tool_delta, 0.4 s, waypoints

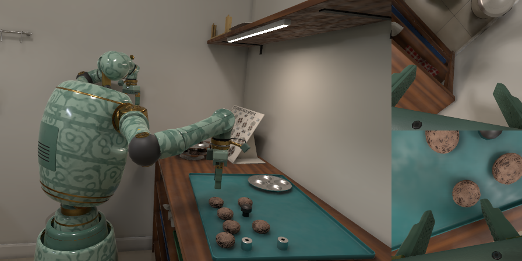R 100 361 947, 0 100 1, -6 1 -100, 66. L -363 209 1661, 0 100 0, -73 0 69, 110. Base. Camera 450, 1 19 98, 100 -6 0

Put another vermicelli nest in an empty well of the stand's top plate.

R505519524499499500500 L500500500 B500500500
